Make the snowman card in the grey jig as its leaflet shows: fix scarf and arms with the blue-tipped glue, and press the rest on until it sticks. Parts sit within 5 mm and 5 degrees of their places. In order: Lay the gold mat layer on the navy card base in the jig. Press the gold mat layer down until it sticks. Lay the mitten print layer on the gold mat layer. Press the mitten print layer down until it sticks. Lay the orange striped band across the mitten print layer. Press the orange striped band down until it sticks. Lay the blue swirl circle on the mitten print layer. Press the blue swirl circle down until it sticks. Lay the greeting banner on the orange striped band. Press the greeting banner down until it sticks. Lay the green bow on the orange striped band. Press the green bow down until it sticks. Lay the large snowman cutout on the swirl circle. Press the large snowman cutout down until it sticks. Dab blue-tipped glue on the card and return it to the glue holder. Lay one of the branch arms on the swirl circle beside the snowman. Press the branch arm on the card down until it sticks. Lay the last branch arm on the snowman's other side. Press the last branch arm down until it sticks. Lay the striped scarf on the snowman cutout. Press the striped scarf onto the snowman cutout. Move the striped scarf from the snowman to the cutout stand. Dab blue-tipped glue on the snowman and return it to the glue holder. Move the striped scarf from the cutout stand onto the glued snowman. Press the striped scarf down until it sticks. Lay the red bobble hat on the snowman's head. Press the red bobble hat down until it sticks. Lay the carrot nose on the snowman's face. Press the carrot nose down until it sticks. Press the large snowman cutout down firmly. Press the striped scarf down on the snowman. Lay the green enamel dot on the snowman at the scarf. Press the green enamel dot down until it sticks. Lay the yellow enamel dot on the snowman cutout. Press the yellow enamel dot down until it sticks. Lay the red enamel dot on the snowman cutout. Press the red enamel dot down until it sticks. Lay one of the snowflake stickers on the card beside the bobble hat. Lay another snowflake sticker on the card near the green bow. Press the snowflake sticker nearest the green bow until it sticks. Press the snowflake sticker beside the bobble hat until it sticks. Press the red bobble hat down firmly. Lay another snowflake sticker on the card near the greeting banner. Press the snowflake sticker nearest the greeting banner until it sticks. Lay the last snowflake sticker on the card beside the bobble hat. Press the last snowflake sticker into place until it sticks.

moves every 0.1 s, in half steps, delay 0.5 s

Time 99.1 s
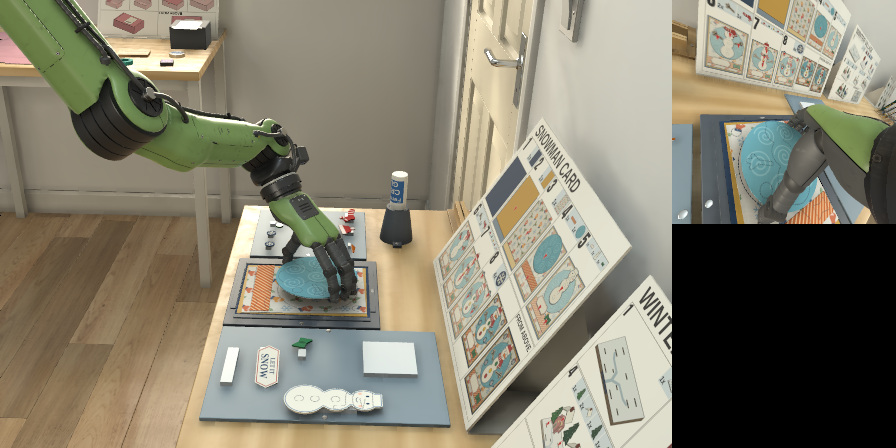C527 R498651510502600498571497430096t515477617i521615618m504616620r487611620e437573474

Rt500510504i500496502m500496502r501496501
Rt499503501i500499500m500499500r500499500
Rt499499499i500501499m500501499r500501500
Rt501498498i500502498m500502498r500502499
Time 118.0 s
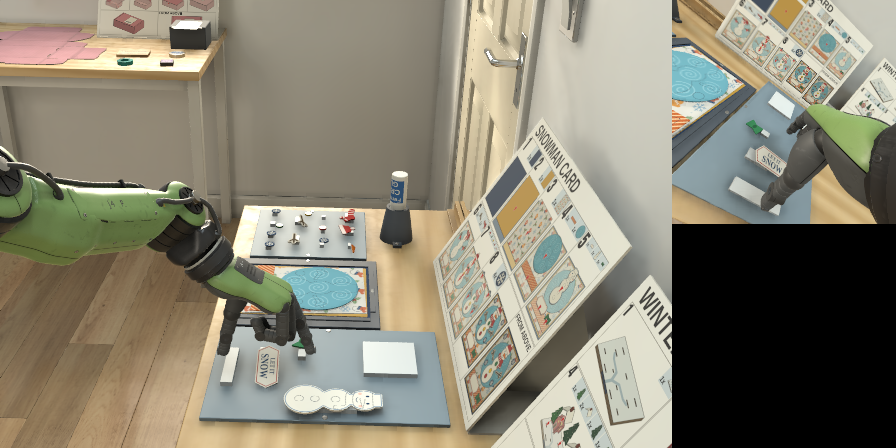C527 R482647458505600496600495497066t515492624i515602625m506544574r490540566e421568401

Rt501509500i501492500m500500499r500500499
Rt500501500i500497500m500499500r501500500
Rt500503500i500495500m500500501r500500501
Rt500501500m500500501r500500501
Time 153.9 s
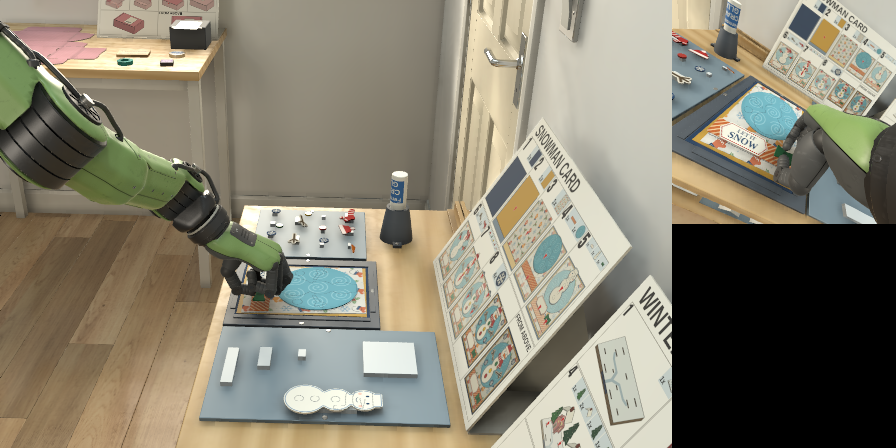C527 R477654499506600505600494495002t518534606i518558608m507544567r490542560e429566437

R500502500496502500500
R500502500
hold
hold
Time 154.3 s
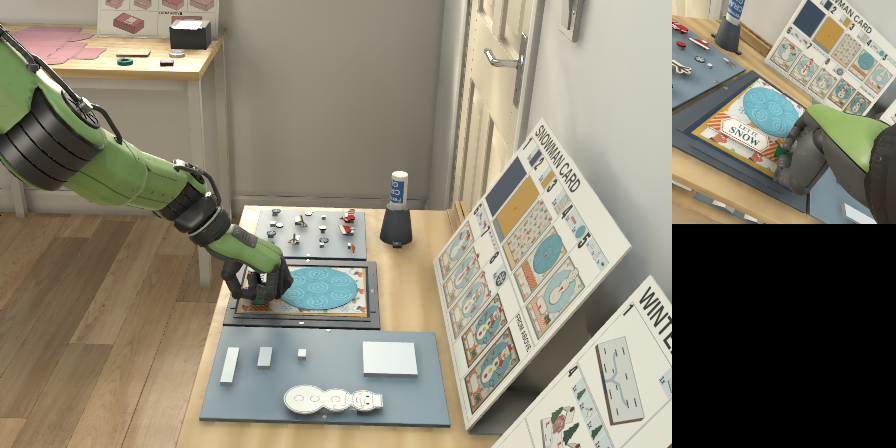C527 R477655499505600500600495495002t518534606i518558608m507544567r490542560e427568440

hold
Rt500501500i501498499
Rt500501500i500499500
Rt500498500i500502500
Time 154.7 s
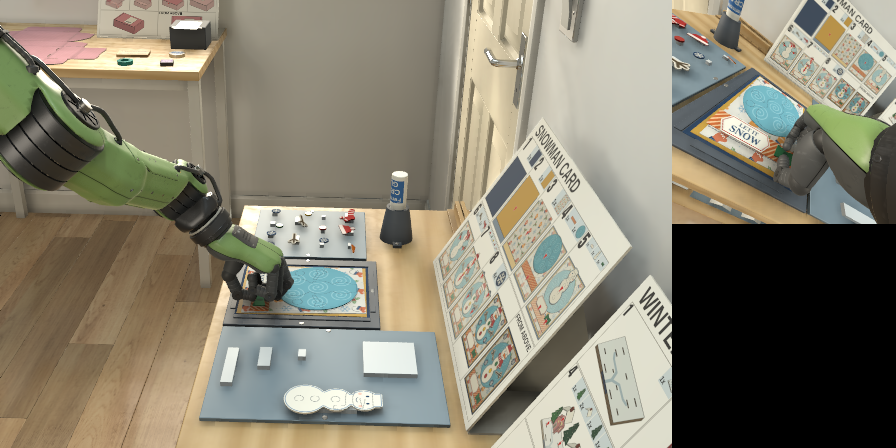C527 R477656498505600498600495495002t518534606i518558608m507544567r490542560e427569442

Rt500497500i499503500
Rt500495500i499507500m500500501r500500501
Rm500500504r500499503
Rt500498500i500504499m500500505r500499504
Rm500500505r500499504
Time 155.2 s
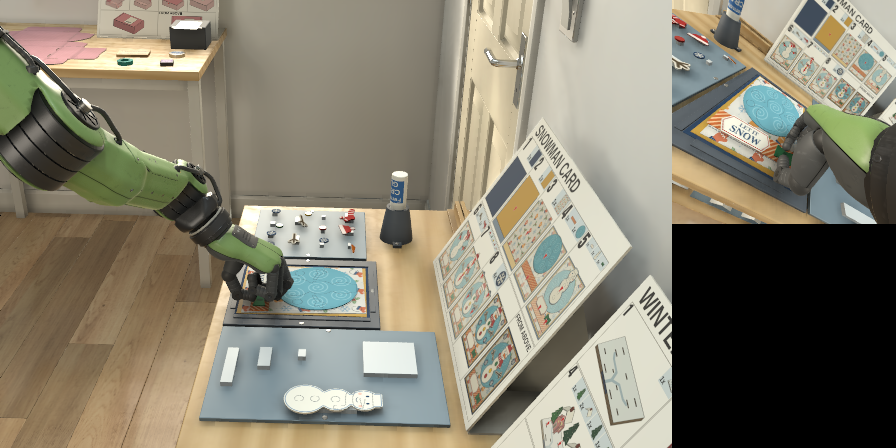C527 R477656499505600498600495495002t518533607i518558609m507544567r490542560e427569442

R498496501
R497488499502498499500r500499502
R495484499503494498500m499500501
R491486496506492499500
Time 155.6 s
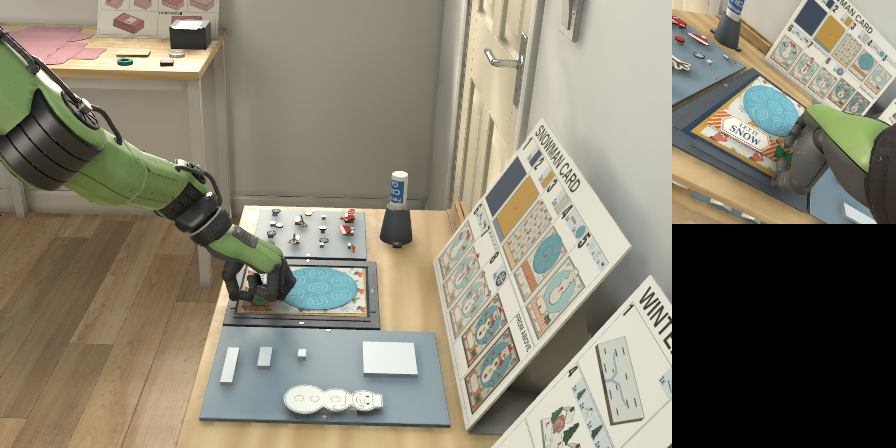C527 R477656499505600498600495495010t518529607i517564608m507544570r490541562e427569442

R487490494510490501500
R483492491511488503500
R484492493511488503500
R484492493509488504500
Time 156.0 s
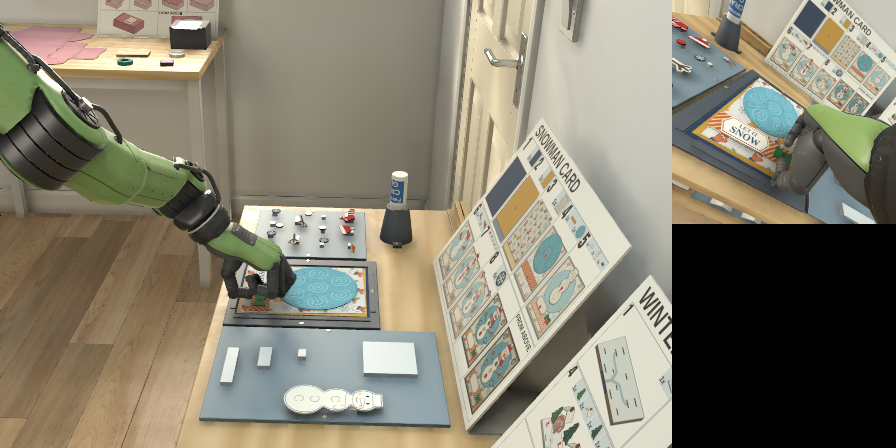C527 R476654499506600499600494496011t518529607i518565608m507544573r490540566e427568441

R486496497507492503500
R492498498504496502500
hold
hold
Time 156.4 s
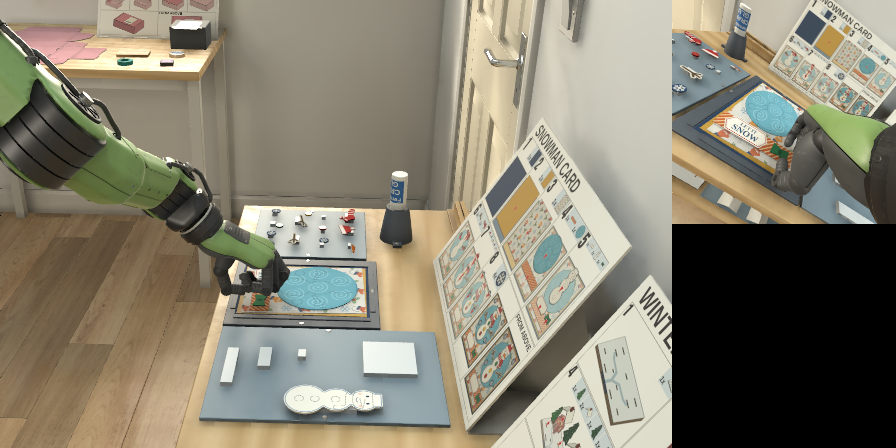C527 R474652498505600506600495503011t518529607i518565608m506544574r490540566e430565435

hold
R500510504497504499500
R501518509494508501500
R500522512492510502500
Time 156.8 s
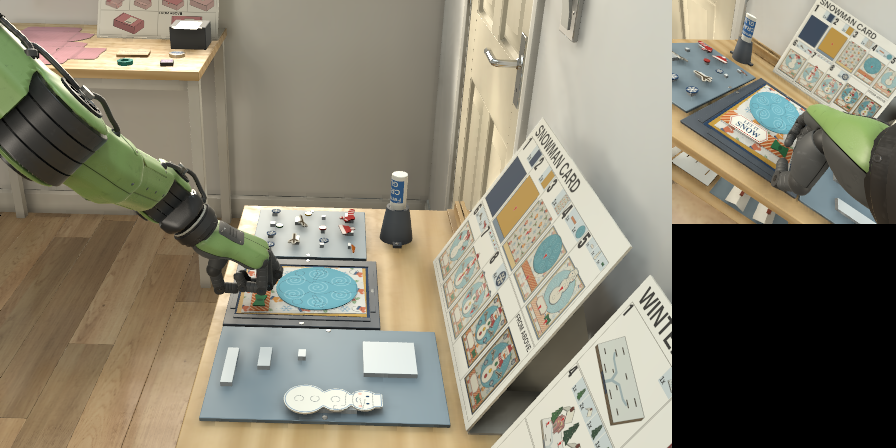C527 R472651497503599510600496508011t518529607i518565608m506544574r490540566e431562430

R501520509492510502500
R501518506494508501500
R499514503
R498510501498502501500
Ri499501502
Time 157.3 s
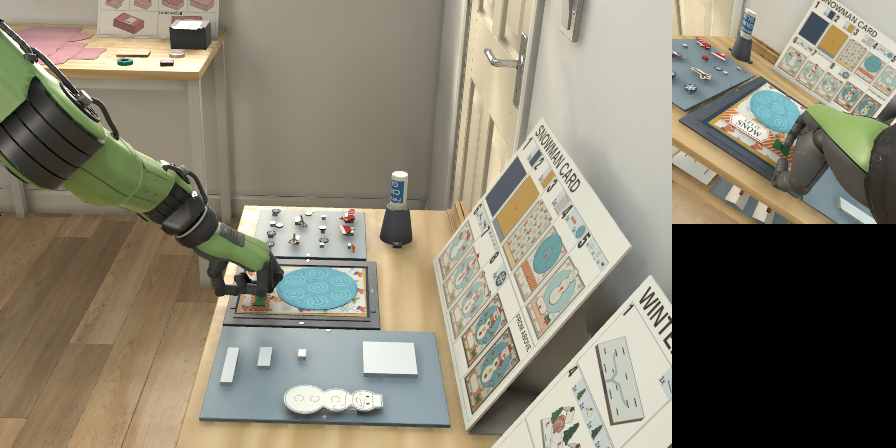C527 R472653498503600508600496505011t518529607i518565608m506544574r490540566e430565432

hold
Ri499501503
hold
Ri499501504
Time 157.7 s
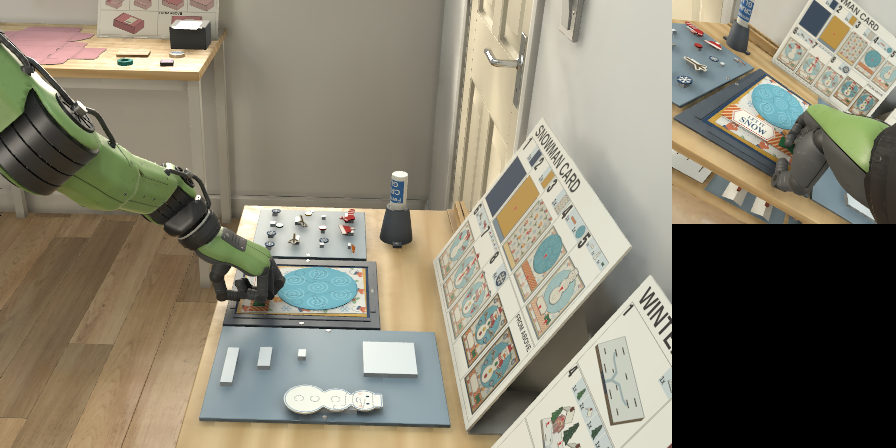C527 R472656499503600504600497500011t518529607i518565606m506544574r490540566e427568437

hold
hold
hold
R499488498504496500500i499502504
R498466497510494497500
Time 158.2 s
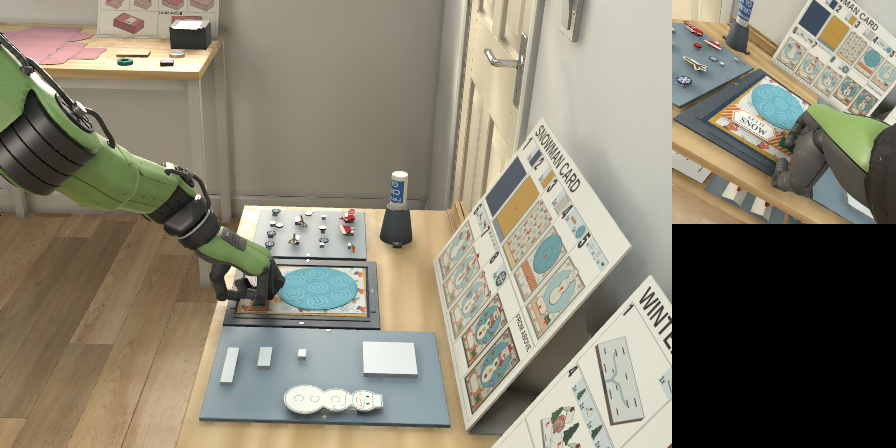C527 R472656499503600504600497499010t518529607i518564606m506544574r490540566e427568438

R501452497513492495500i500501501
R496452498511492496500i501499498
R495468499508494498500i501499497
Ri500499498
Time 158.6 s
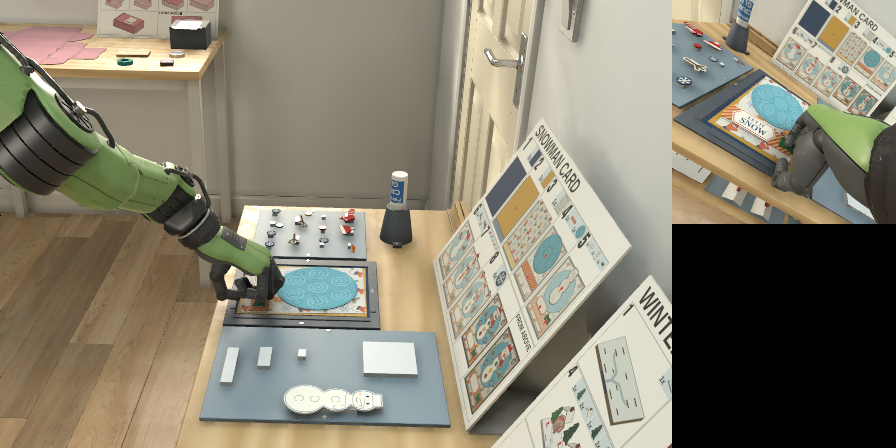C527 R472656499503600504600497499010t518529607i518564607m506544574r490540566e427568438

hold
hold
R500500500
hold
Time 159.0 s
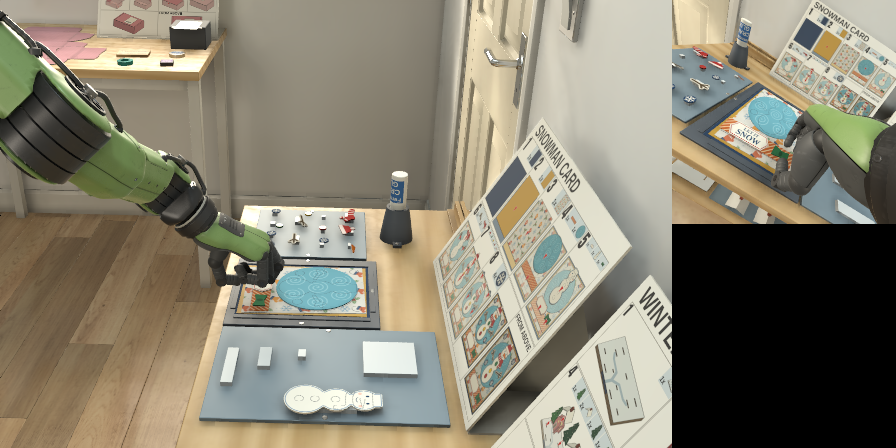C527 R472648499506599511600494504011t518529607i517566610m506544574r490540566e433561431

Rt500500501i500501502
Rt500494508i498509510
Rt500482517i497524517
Rt499468516i497532513
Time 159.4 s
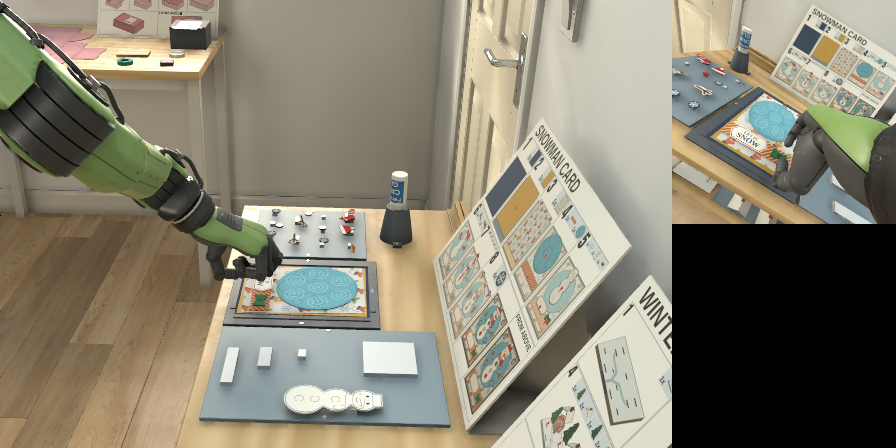C527 R472646499506599513600494505011t518528607i518565608m506544574r490540566e434560430

Rt498469508i500526505
Rt498478500
Rt498489498i501507498
hold
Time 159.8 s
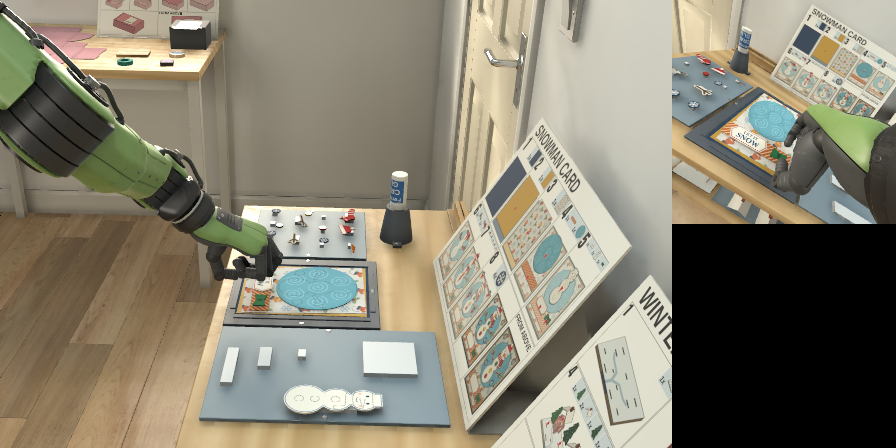C527 R472646499506599513600494505014t518527609i517568612m506544574r490540566e434560430

hold
R493498504500510500500t500509501i500492501
R485496509498520501500t500511502i500488501
R480496517498530501500t500515501i500490500
